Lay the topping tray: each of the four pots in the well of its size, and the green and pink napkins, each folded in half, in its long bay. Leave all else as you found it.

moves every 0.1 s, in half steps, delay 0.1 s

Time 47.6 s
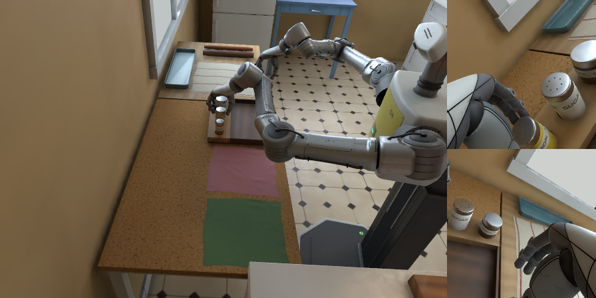C540 R555670587501600500413501549042t514522634i525580635m506580635r489581632e647651619 L504692544497600499591502460046t513482634i525420636m506418636r489425631e549656447

R416500420500488503500 L499466398501494499500t499504500i500494500r500489500
R425502414501488501500 L498478391499494499500m500498499e478504411
R432502410501490501500 L498480391497492497500e484502414
R443504404500490503500 L498478391500492497500e488502412
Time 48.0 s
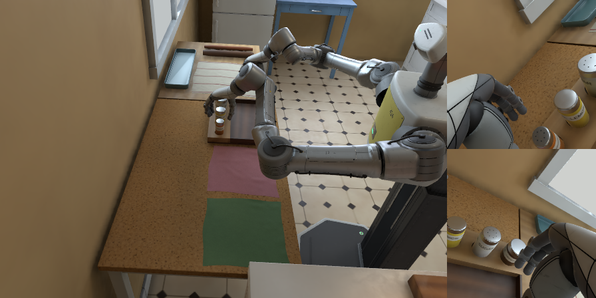C540 R535671568501600501408501540042t514522634i525580635m506579635r489581632e623657611 L503683521497600500593503465062t512488634i525410636m506411635r489410631e543656429

R453504400499490501500 L498480391500492497500e494504410
R461502394499490501500e423496450 L498484391499492499500e499502412
R468502390500492503500e432482452 L498486391497492497500
R474502390500492503500e433486448 L498490388497494497500
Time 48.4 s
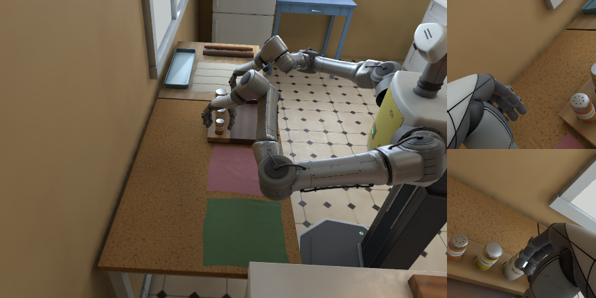C540 R524672547501600500406501534042t514522634i525580635m506579635r489581632e605658600 L502679498498600500595502470062t512488634i525410636m506411635r489410631e542657409

R478504391499492501500e436484445 L498494388499494499500
R480504390500490500500e437480441 L498498388500492497500
R480502390500490500500e439486434 L497498390500492497500
R480504390499492501500e442496428 L498500391499492499500
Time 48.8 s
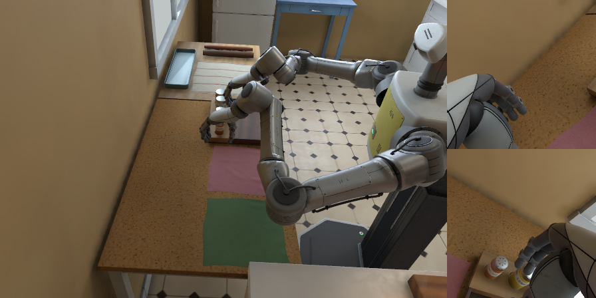C540 R519673524500600501404500527042t514522634i525580635m506579635r489581632e591654589 L501678475498600500597502475062t512488634i525410636m506411635r489410631e544658388

R480504393499492501500 L498500391499492499500
R480504393499492501500 L498498391499492499500
R480502393499492501500 L499498393499494499500
R481504391499492501500 L499498393499492499500
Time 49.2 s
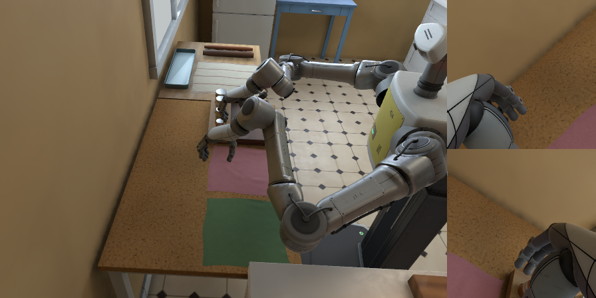C540 R514675500501600501402500522042t514522634i525580635m506579635r489581632e579653572 L500678451499600500598501481062t512488634i525410636m506411635r489410631e552658369

R481504391499490501500e463492415 L498498394500492500500
R480504393499490501500 L498498394500492500500
R480502395499492501500 L498496394499494499500
R480504395499492501500 L498498394499492499500
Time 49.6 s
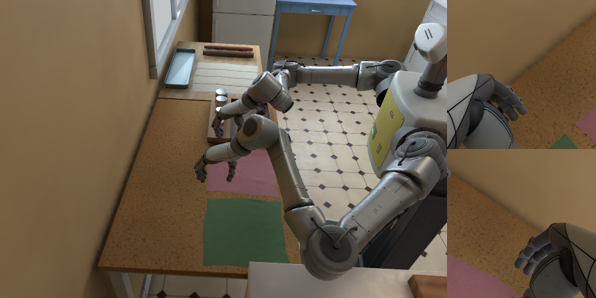C540 R509676476501600501401501515042t514522634i525580635m506579635r489581632e570651553 L499678428499600500599501486062t512488634i525410636m506411635r489410631e563656351

R480504395499492501500 L498498394500492500500
R481504394499492501500e484468411 L501498394500492500500e563468439
R481502394500492503500e490454414 L501496394500492500500
R480502398499492504500e494466407 L499496398500492500500
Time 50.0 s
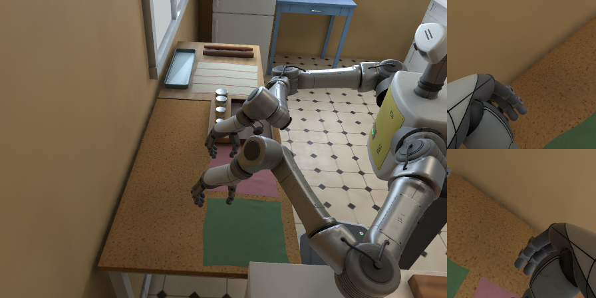C540 R504677453501600501400501509042t514522634i525580635m506579635r489581632e565647533 L498678405500600500600500491062t512488634i525410636m506411635r489410631e576650336

R481502405497492503500e501482408 L498498405500494500500
R485502427497494503500 L500498426499496499500
R490500451497496503500 L501496450500496500500
R496498479 L501496479
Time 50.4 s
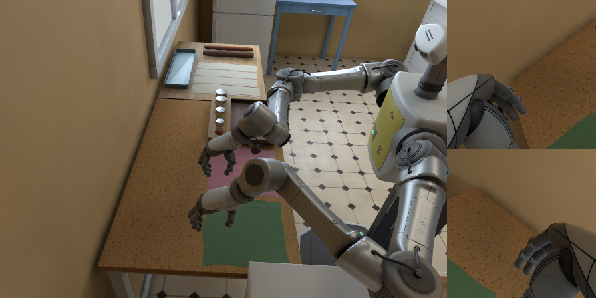C540 R500678434501600501400501505042t514522634i525580635m506579635r489581632e565641514 L498678386500600500600500495062t512488634i525410636m506411635r489410631e588643327

L501496496
hold
hold
hold
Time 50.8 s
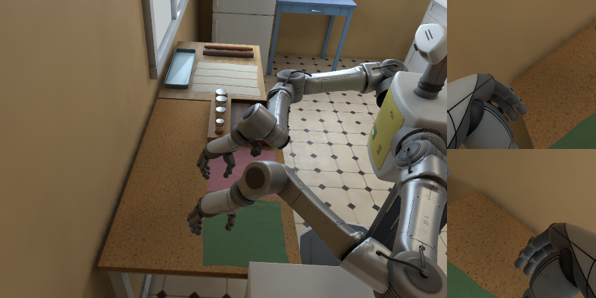C540 R499678432500600500400500504042t514522634i525580635m506579635r489581632e565641511 L497678384500600501600500496062t512488634i525410636m506411635r489410631e590642325

R503498500 L503498500
hold
L503498503
hold
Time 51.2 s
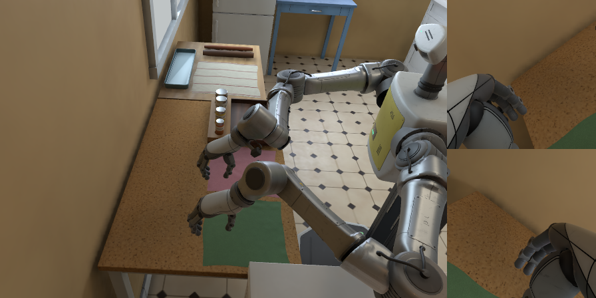C540 R499678432500600500400500504042t514522634i525580635m506579635r489581632e565641511 L497678384500600501600500496062t512488634i525410636m506411635r489410631e591642325

hold
hold
R500522503 L501522504t501495500i500503500m500503500r500503500
R497548503 L499548507t501494500i500505500m500507500r500507500
R493576501499498499500 L493576507m500505500r500505500
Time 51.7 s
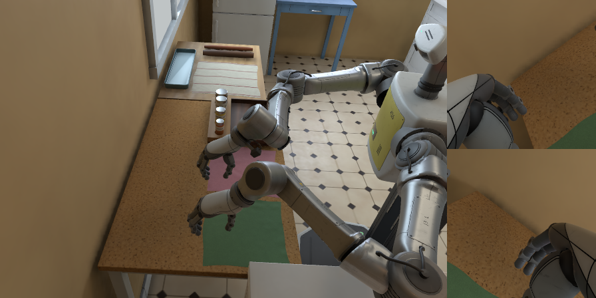C540 R499680432500600500400500504042t514522634i525580635m506579635r489581632e566643511 L498680384500600501600500496060t512487634i525411636m506411635r489410631e590643325

R492592500 L492592509501498499500t501496500i500505500m500505500r500505500
R494598500497500500500e510552493 L494598509t501496500i500505500m500504500r500505500
R500592500e506526497 L500592506i500505500
R503574503e504514499 L503574503t500499500i500501500m500500501
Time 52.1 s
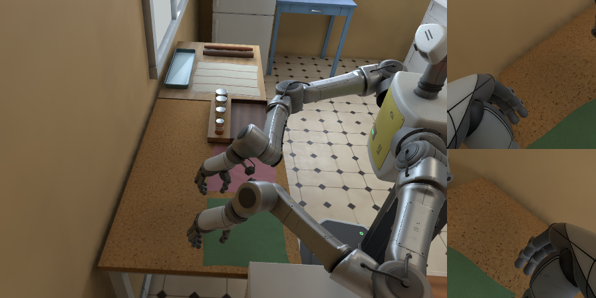C540 R497699432501600499400501503042t514522634i525580635m506579635r489581632e567653510 L495699386501600501600499497047t513481634i525418636m506418635r489418631e589654327

R503554503e504510496 L503558503t500492499i499505499m500502500
R503538503e501506490 L501538501t500498500i500501500m500501500
R503524503e501500493 L503524503t500497500i500503500m500502500
R503510503e500498494 L503510500t500503500i500498500m501500500
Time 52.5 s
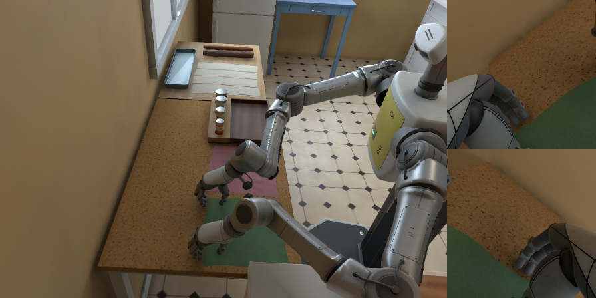C540 R497713432501600499400501503042t514522634i525580635m506579635r489581632e567655510 L495712386501600501600499497038t514476634i525422635m506420635r489420631e590662328

Rm500501500 L503504500t500502500m500499500
Li500498500
Ri500499500
Rt500501500m500499500r500498500 Lt500500501i500500501m500501501r500502500
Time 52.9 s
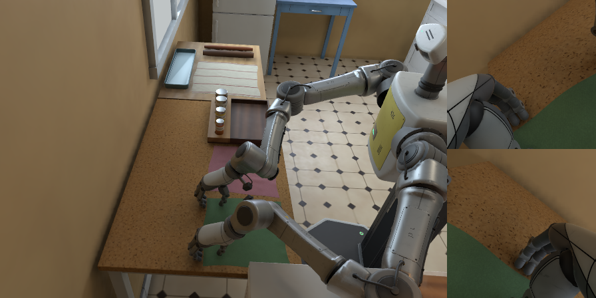C540 R497713432500600499400500503042t514522634i525580635m506580635r489581632e567654510 L495713386500600501600500497041t514477634i525421635m506420635r489420631e590663328

R500504500t501504500i500495500m500496500r500494500 L499502501t500497501i500504501m500504501r500505500
R497502500e501488493 L497502503t501496500i500504500r500505500
R497502500m500496500r500494500e499484490 L497502503t501494500i500506500m500505500r500505500
R496502501t501506500i500495500m500496500r500494500e500486492 L497502503t501494500i500506500m500506500r500505500
R496502499t500501500i500495500m500496500r500494500e501492487 L497502503i500505500r500505500
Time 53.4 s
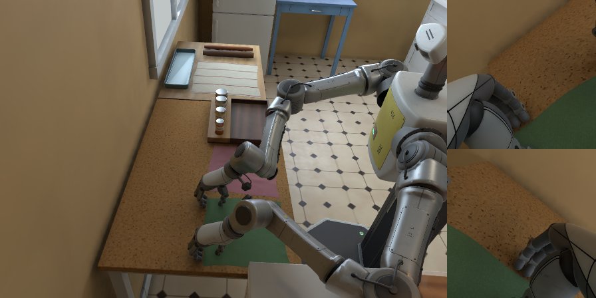C540 R496713432500600499400500504039t514522634i525577635m506576635r489574632e567652510 L494713386500600501600500497034t514475634i525426636m506424635r489425631e590663329

R494502500i500495500m500496501r500494500e500486486 L496502504t501494500i500507500m500505500r500505500
R496502499i500495500m500496500r500494500e500488486 L496502504t501494500i500507500m500505500r500505500
R496502499i500495500m500495500r500494500e501492487 L496502504t501492500i500507500m500505500r500505500
R496502499i500495500m500495500r500494500e501490487 L496504504t502491499i500508499m500506500r500505500
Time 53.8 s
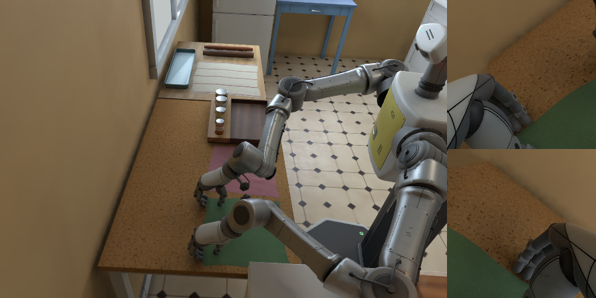C540 R495713432501600499400501504036t513519635i525571635m506570635r489567632e567648508 L493713387501600501600499497026t515473635i525432636m506431636r489432631e589663330

R496502499i500495500m500495500r500494500e501490487 L496504504t502489499i500507499m500506500r500505500
R496502499i500495500m500495500r500494500e503490489 L493504504t501493499i500506500m500506500r500505500
R496502499i500495500m500495500r500494500e501492484 L493504504i500505500m500506500r500505500
R496502499i500495500m500495500r500494499e501498484 L493504504i500506500m500506500r500505500
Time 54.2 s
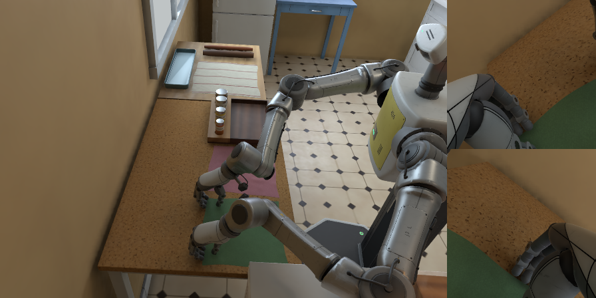C540 R493713432501600499400501504029t513519635i525566636m506564635r489559632e567645507 L492713387501600501600499497017t515472636i525441636m506438636r489438631e588664330

R496502499i500495500m500495500r500494499e504500490 L493504504i500506499m500506499r500505500
R496502499i500495500m500495500e503506489 L493504504i500505499m500506500r500505500
R497502497i500494500m500495500r500498500 Lt502489498i500501500m500501500r500506500
R501502499i501495500m500495500 L500504503t503477495i498506498m500502499
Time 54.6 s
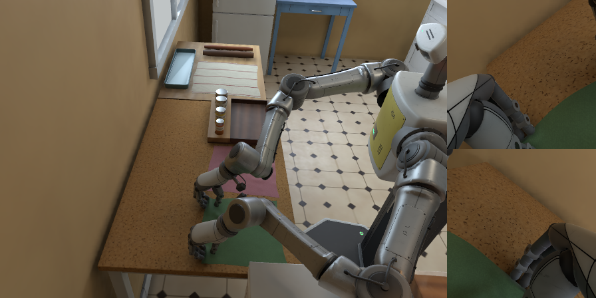C540 R492713431501600499400501504023t513519635i524559636m506558635r489552631e567644505 L491713387501600501600499497012t514475636i525448635m506446635r489444632e586664331

R507502499i501494499m500495500 L504504501t504465489i497512494m500505496
R511502500t502512499i500496499m500498499 L507502501t505461485i496516492m499508495
R511502500t503525495i497491496m500496497 L510500501t504469487m499507497
R511502500t504535490i496486494m499492496 L510500501t503472488
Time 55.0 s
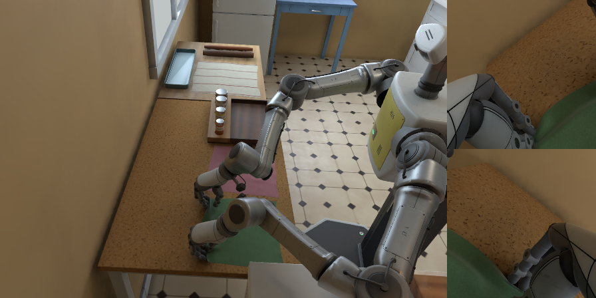C540 R492713431500600499400500504013t514523634i525552635m506553635r489551631e567644505 L491713388501600501600499497000t517459633i526450634m506448634r489449632e587664331

R510500501t503532489i496486493m499492496 L508500500t503474488
R511500500t503527490i497485493m500492497 L508500500t503474488i495518491m500507496
R511500500t503527489i496484492m500491496 L511500500t503474488
R511498500t503527489 L514500500t503474488
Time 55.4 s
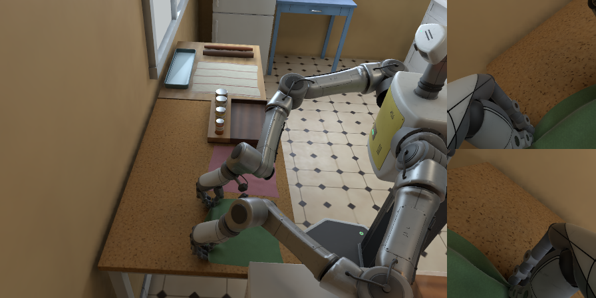C540 R494713431500600499400500504000t516537633i524550634m506551634r489551631e566644506 L492713388500600501600500497000t517457633i525448635m505449634r489449632e588664330

R511498500t503528489 Lt503474488
Rt503527489i495485492m502493496 L507498501t503473488i494517492m500508496
Rt503527489 Lt503473488
Rt503527489 Lt503474488
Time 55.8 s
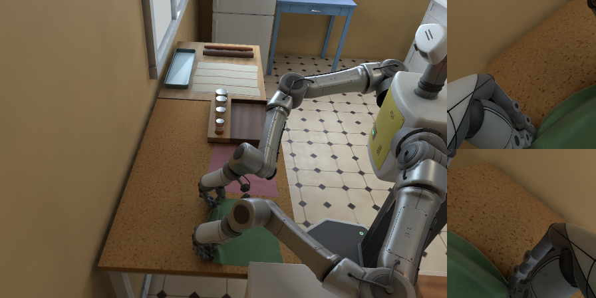C540 R495713431500600499400500503000t517538633i525550635m504549634r489550631e566644507 L494713388501600501600500497000t518456633i526449635m505449634r489449632e589664330

Rt503526489i494484492 Lt503473487
R503496503t503526489 L503496500t503473487m501508496
R503492503t503526489 L503492500t503473487
R503488500t503526489 L501486501t503473487
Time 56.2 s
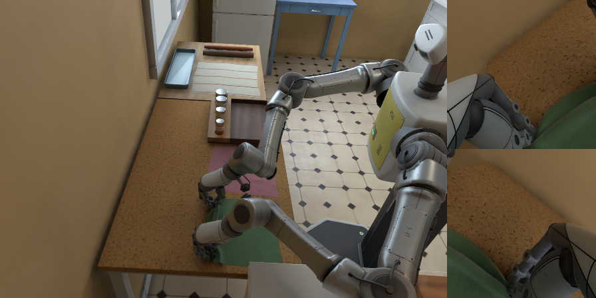C540 R495713431501600499400501503000t517539633i526551635m507550635r489551631e566644507 L494713387501600501600499497000t518456633i525449635m504449635r489449631e589664330

R503480500t503526489 L503480503t503473487
R504470501t503526489 L504470501t503473487
R506462503t503526489 L506462503t503473487
R508456500t503526489 L509456503t503473487
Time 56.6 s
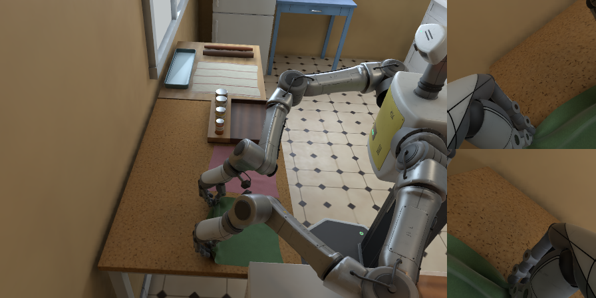C540 R495708431500600499400500504000t517539633i526551635m507550635r489551631e566642508 L494709387501600501600499497000t518456633i525449635m505449635r489449631e589662329

R510454499t503526489e500470497 L509452503t503473487
R510458501t503526489 L510458501t503473487
R509468503t503526489 L509466503t503473487
R507482501t503526489 L506482503t503473487
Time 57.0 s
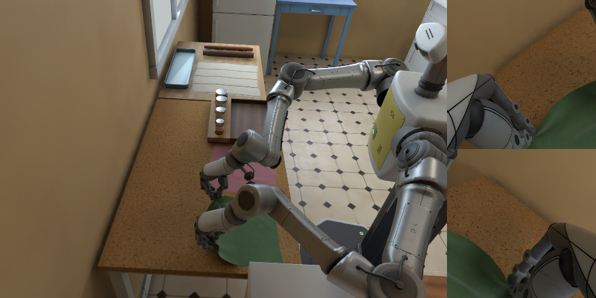C540 R497700431500600499400500504000t517539633i526551635m507550635r489551631e566635509 L496700388500600501600500497000t518456633i525449635m505449635r489449631e589656328

Rt503526489 Lt503473487
Rt503526489 L503498500t503473487
Rt503526489 Lt503473487
Rt503526489 Lt503473487
Rt503526489 Lt503473487
R503498503t503526489 L503498503t503473487
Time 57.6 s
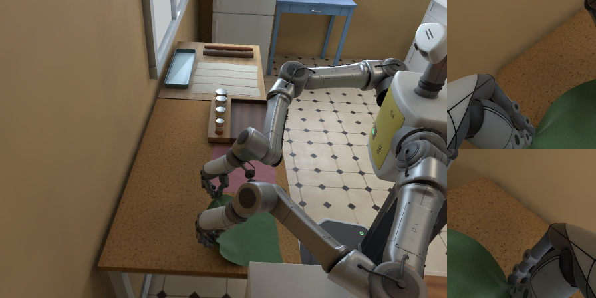C540 R497698430501600499400501503000t517539633i526551635m507550635r489551631e565634510 L496699388501600501600499497000t518456633i525449635m505449635r489449631e589655328

R504498504t503526489 L501498504t503473487
Rt503526489 Lt503473487
Rt503526489 Lt503473487
Rt503526489 Lt503473487
Rt503526489 Lt503473487
R503492506t503526489 L503492503t503473487
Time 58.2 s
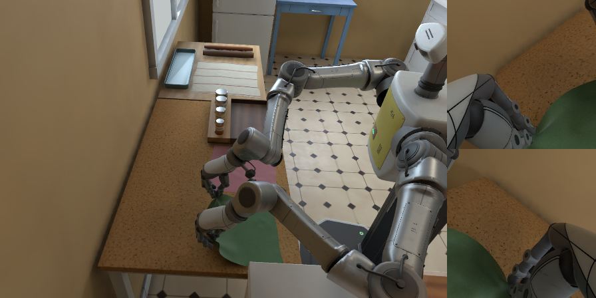C540 R497698431501600499400501503000t517539633i526551635m507550635r489551631e565634510 L496699388501600501600499497000t518456633i525449635m505449635r489449631e589655328

R507486510t503526489 L506484508t503473487
R510474515t503526489 L510474515t503473487
R513464524t503526489 L514464523t503473487
R516454530t503526489 L517452528t503473487
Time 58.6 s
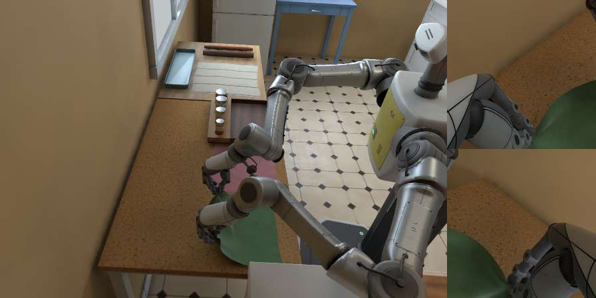C540 R498695433500600499400500504000t517539633i526551635m507550635r489551631e565632512 L497695390501600501600499497000t518456633i525449635m505449635r489449631e588654328

R520444537t503526489e499462535 L520442534t503473487
R524434541503500500500t503526489e502452541 L524430541499500501500t503473487e477472509
R527422549t503526489e506446551 L527422547t503473487e472470514
R529414554t503526489 L530414549t503473487
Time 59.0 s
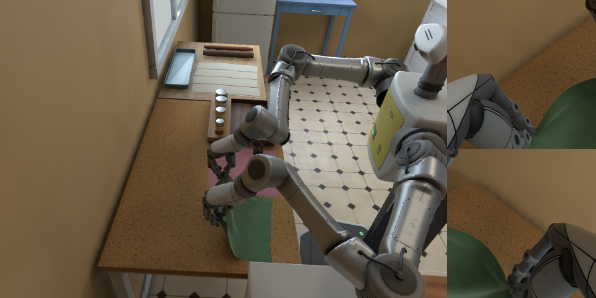C540 R503683441500600500400500503000t517539633i526551635m507550635r489551631e565624522 L501682398500600501600500497000t518456633i525449635m505449635r489449631e585650329

R530412555t503526489 L530412552t503473487
R531414556t503526489 L530414555t503473487
R529416559t503526489 L530416558499502499500t503473487
R527422563t503526489e522450555 L527422563t503473487
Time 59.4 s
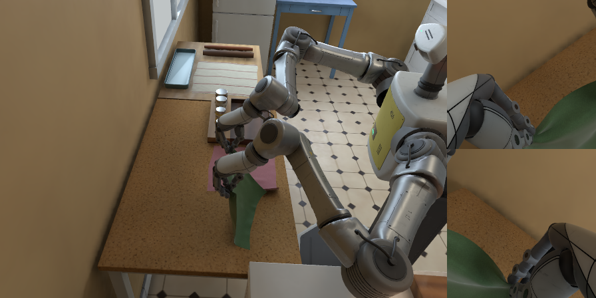C540 R509664452499600500400499504000t517539633i526551635m507550635r489551631e567613535 L507664409499600501600501497000t518456633i525449635m505449635r489449631e578643334

R524430569t503526489 L524432569t503473487
R523442576t503526489 L522442575t503473487
R520452582t503526489 L517452582t503473487m501509496e448456555
R516464589t503526489 L515466588t503473487e456436553
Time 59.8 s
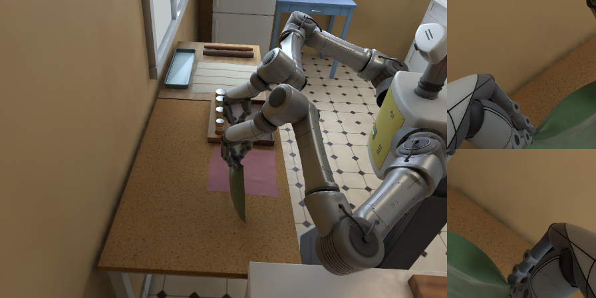C540 R513651467499600500400499503000t517539633i526551635m507550635r489551631e573604549 L512651424500600500600500496000t518456633i525449635m505449635r489449631e566638344

R513474595t503526489 L513474592t503473487e457440561
R510484600t503526489 L510484600t503473487e452456571
R508494603t503526489 L508494603t503473487e455456577
R506498605t503526489 L506498605t503473487m499509495e457466581
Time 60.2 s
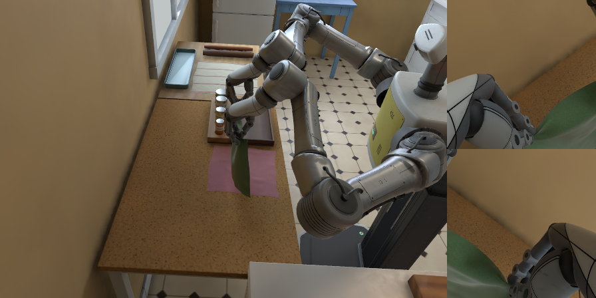C540 R516646488499600500400499503000t517539633i526551635m507550635r489551631e581602566 L514647444500600500600500496000t518456633i525449635m506449635r489449631e556626358

R508498606t503526489 L506498605t503473487e461464588
R508500606t503526489 L508498603t503473487e465470589
R508498606t503526489 L508498603t503473487e468478592
R506498605t503526489 L506500605t503473487e475472593
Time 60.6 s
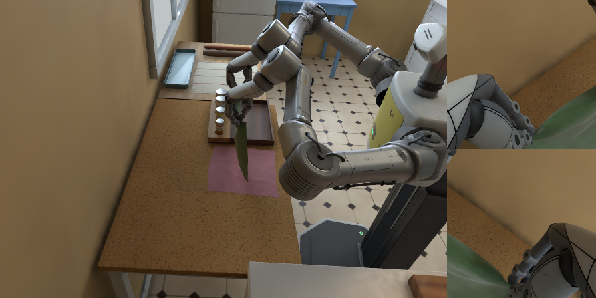C540 R517647510500600500400500503000t517539633i526551635m507550635r489551631e591604583 L515647466500600500600500496000t518456633i525449635m504450635r489449631e548617376

R506498605501502499500t503526489 L506500605t503473487e481472596
R508500603t503526489 L508498603t503473487
R506498602t503526489 L506498602t503473487
R506500602t503526489 L506500602t503473487
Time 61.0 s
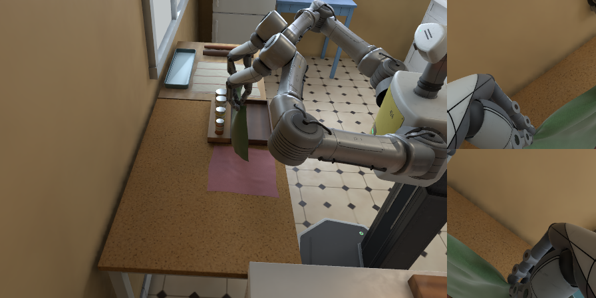C540 R518647530500600500400500504000t517539633i526551635m507550635r489551631e603606596 L516647486500600500600499496000t518456633i525449635m504450635r489449631e544612397

R506500602t503526489e555508541 L506500602t503473487
R506498602t503526489e554502534 L506500602t503473487
R506496602t503526489 L506498599501502501500t503473487
R506498593t503526489 L506500590t503473487
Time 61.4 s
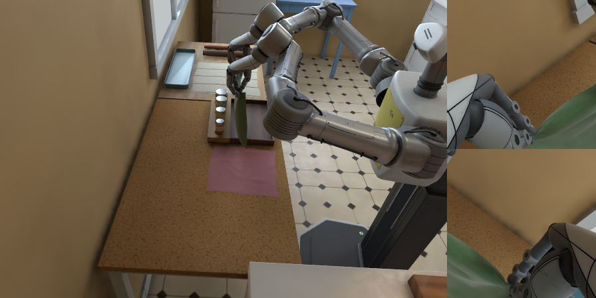C540 R519647556500600500400500504000t517539633i526551635m507550635r489551631e616607605 L517647512501600499600499496000t518456633i525449635m504450635r489449631e543611419

R505498581t503526489 L505498581t503473487e516498581
R505498566t503526489 L503498565t503473487e517498568
R503498554t503526489 L502498552t503473487e516500555
R503508540t503526489 L503510540t503473487
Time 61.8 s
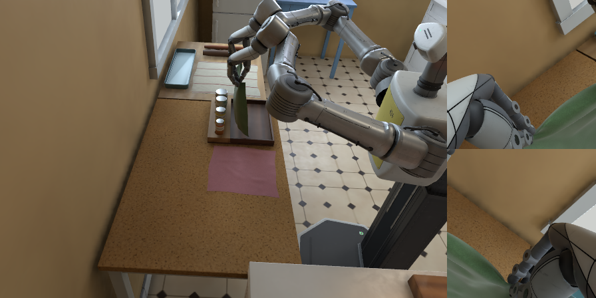C540 R520647573501600500400501504000t517539633i526551635m507550635r489551631e625609609 L518647529501600499600499496000t518456633i525449635m504450635r489449631e547610437

R503528528t503526489 L503530528t503473487
R510548515t503526489 L509550517t503473487
R523558506t503526489 L520558506t503473487
R540558497t503526489 L540558497t503473487
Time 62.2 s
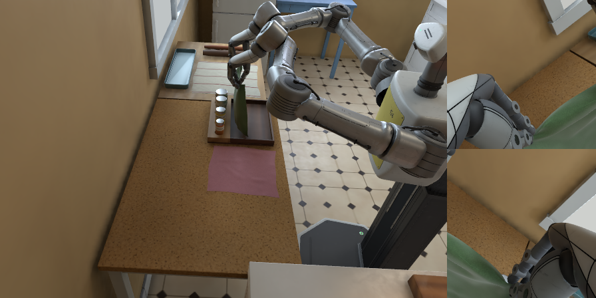C540 R521655579501600500400501504000t517539633i526551635m507550635r489551631e628611612 L519655535500600499600500496000t518456633i525449635m504450635r489449631e548614444

R557552494t503526489 L557550494t503473487
R566548495t503526489 L564548493t503473487
R566550495t503526489 L565550494t503473487e499526507
R564554495t503526489 L564554495t503473487e500524508
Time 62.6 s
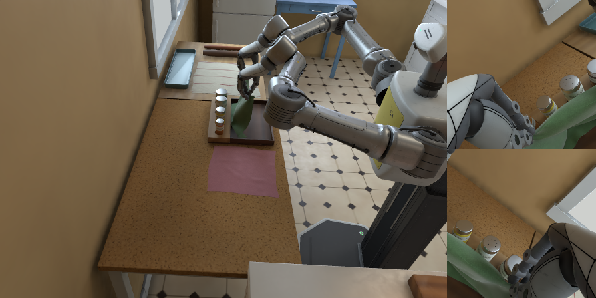C540 R533666579500600501400500504000t517539633i526551635m507550635r489551631e638615616 L531667534500600500600500496000t518456633i525449635m504450635r489449631e546621443

R562554494t503526489 L564554495t503473487e501524513
R564554495t503526489 L564556495t503473487e506504517
R564556495t503526489 L564556495t503473487e507500518
R564554495t503526489 L564554495t503473487
